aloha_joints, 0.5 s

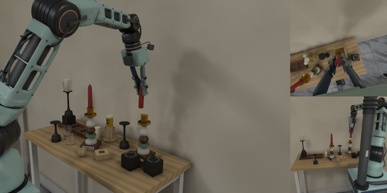R joints 44 26 61 81 -28 70 18, 597 -11 313, 29 -1 -96, 1 -100 1, 19. Torso joints 245. Base. Camera -158 -708 517, 73 65 -22, 67 -74 3
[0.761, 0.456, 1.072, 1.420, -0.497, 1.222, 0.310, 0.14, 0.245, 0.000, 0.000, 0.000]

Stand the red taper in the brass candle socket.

[0.708, 0.495, 1.045, 1.342, -0.523, 1.258, 0.317, 0.00, 0.245, 0.000, 0.000, 0.000]
